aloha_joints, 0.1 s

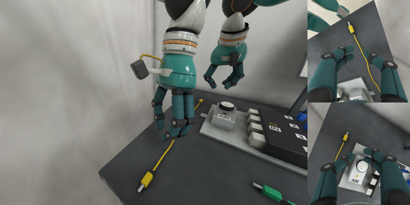R joints 94 55 -90 90 -108 75 -23, 579 -240 116, 33 -24 -91, -15 -97 20, 22, tips 0 -20 145, 12 19 147, -12 19 147. L joints 115 21 -110 85 -55 67 98, 381 -25 84, -20 11 -97, 88 46 -12, 22, tips 0 20 145, 12 -19 147, -12 -19 146. Torso joints 484. Base. Head 0 29. Camera 199 0 247, 88 0 -48, 0 -100 0
[2.011, 0.365, -1.922, 1.484, -0.965, 1.164, 1.705, 0.18, 0.000, 0.020, 0.145, 0.012, -0.019, 0.147, -0.012, -0.019, 0.146, 1.638, 0.954, -1.571, 1.572, -1.879, 1.316, -0.408, 0.18, 0.000, -0.020, 0.145, 0.012, 0.019, 0.147, -0.012, 0.019, 0.147, 0.484, 0.000, 0.000, 0.000, 0.001, 0.500]

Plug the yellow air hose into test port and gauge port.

[1.984, 0.330, -1.921, 1.422, -0.916, 1.260, 1.662, 0.18, 0.000, 0.020, 0.145, 0.012, -0.019, 0.147, -0.012, -0.020, 0.146, 1.638, 0.954, -1.571, 1.570, -1.878, 1.317, -0.409, 0.17, 0.000, -0.019, 0.145, 0.012, 0.019, 0.147, -0.012, 0.019, 0.146, 0.484, 0.000, 0.000, 0.000, 0.001, 0.500]
